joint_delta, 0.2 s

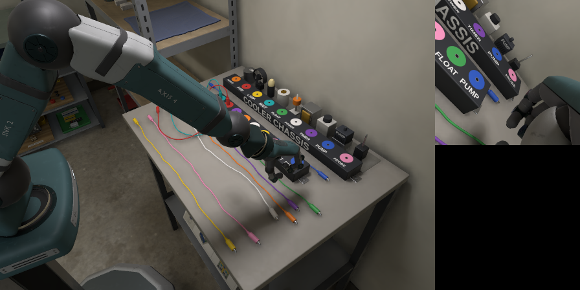R joints 12 34 105 -3 -21, 663 -128 933, 10 -24 -97, 99 7 9, 11, tips 17 29 106, 17 66 108, 7 44 74. Torso joints 624. Base. Camera 349 -540 1537, 23 69 -69, 92 -38 -8

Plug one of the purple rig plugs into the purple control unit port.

R529546473494449501t500500500i500500500m500500500 B500500500
